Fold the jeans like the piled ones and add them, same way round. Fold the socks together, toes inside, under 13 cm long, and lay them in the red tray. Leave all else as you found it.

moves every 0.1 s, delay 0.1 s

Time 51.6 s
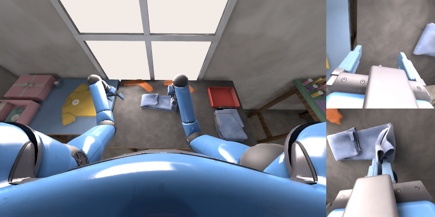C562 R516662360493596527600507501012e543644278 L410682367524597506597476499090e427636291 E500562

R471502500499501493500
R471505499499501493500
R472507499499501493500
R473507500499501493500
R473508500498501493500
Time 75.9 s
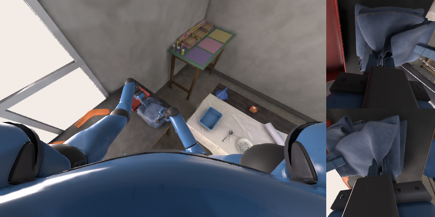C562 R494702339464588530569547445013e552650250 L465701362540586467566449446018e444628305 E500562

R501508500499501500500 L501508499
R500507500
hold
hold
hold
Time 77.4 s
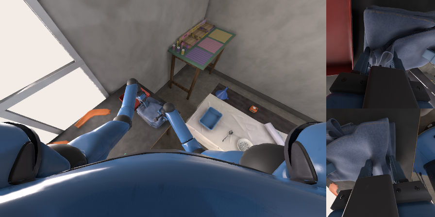C562 R497702337480597517575526439051e548650257 L462701364525595480573468440056e447634297 E500562

R503500497497500497508 L496500503503500503508
R503500497497500497500 L496500503503500503500
R503500497498500497508 L497500503502500503508
R504500497499500498500 L497499503502500503500
R504500497499500498508 L497499503502500502508
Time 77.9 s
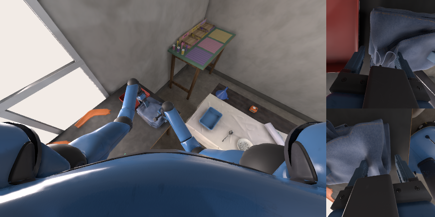C562 R499702335486598512576518438068e547649258 L460701366519597484575475439074e447635296 E500562

R504500497498500498500 L497500502502500502500
R503499497 L496499502502500502503
R502494498499500499500 L497494502501500502500
R501489499499500499505 L497489502502500502503
R501487499 L498487502502500502500
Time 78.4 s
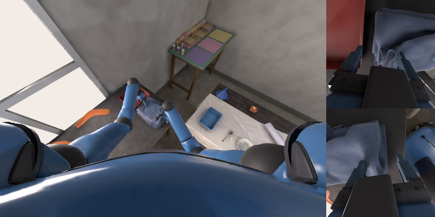C562 R501700334488599509576515437081e547649258 L458699367515598488576480438088e448635295 E500562

R501487499 L499487500502500503500
R501487499 L500487500502500503500
R502487499499499499500 L499488500502499502500
R503487499499496499500 L498488499502496503500
R504487499500493499503 L497488496502493504503
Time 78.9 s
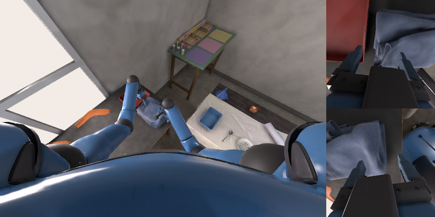C562 R502693333489599508577514438081e546649259 L458692368511599492578487438088e448637293 E500562

R507487499500491498500 L497488491502492504500
R510487499500491498500 L496488487502491504500
R512487500500491498500 L495488484502491504500
R514488500500491498500 L494488481502491504500
R516488501500491498500 L493489478502491504500
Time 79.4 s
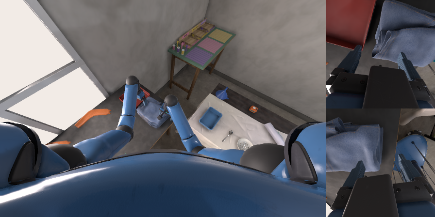C562 R507686333491599507587511452084e547649260 L455686361504600498587495452091e449641285 E500562

R516489500500492499500 L494490478502492503500
R510493500500495499500 L496494486501495502500
hold
hold
hold
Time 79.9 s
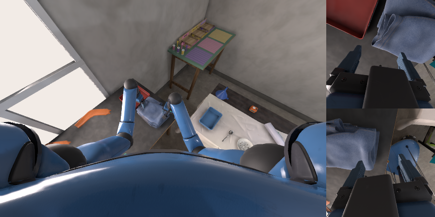C562 R512682333492599506592510461084e547649260 L453682354500600500592500460091e448645277 E500562

hold
hold
R490500503500503499486 L509500506500502500484
R480501506499505499472 L518501513500505500469
R477502507498506498500 L520502516500506500500
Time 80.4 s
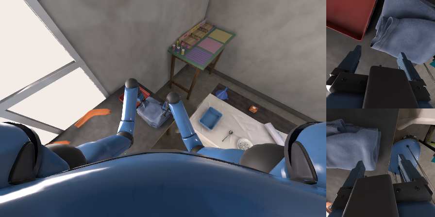C562 R509683334493600506590509458084e547649262 L456683356500600500591500458091e449644279 E500562

R480503507498506498460 L517504516500506500460
R482505505498506498473 L514504514500506500471
R485506503498506498474 L513504511500506500470
R488506502498506499500 L510505509501506500500
R491506501498505499486 L508506508501506500483
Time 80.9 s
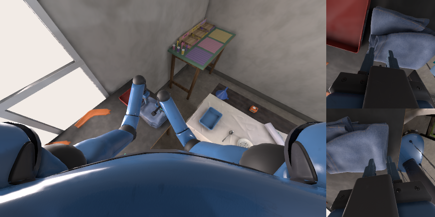C562 R499685337498600502585503448029e540646268 L464685364500600500585500448030e453641285 E500562

R494507501498505498500 L505507506500506500500
R496509501499505498500 L503508504500505500500
R498511500500504499500 L500511503500503500500
R501514499 L497513503
R503516498 L495515503
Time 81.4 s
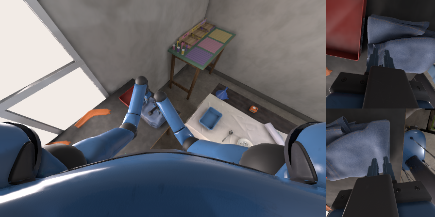C562 R497691337500600500580500440015e538645271 L466690366499600500581500441015e454639288 E500562

R503517497 L495516503
R503516497 L495515504
R504515497 L495513504
R504512497 L495510503
R503508497 L496508502
